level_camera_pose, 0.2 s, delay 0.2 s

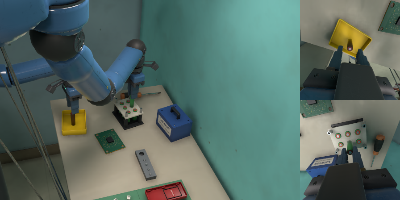R 8 945 1198, 0 100 0, -49 0 87, 17. L -232 977 1125, 0 100 0, 49 0 -87, 40. Base. Camera 1076, 5 63 78, 100 -9 0
R502736550500600500451500587017 L442744531500600500549500413040 B500500500

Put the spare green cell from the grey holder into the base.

R502739550500600500451500587000
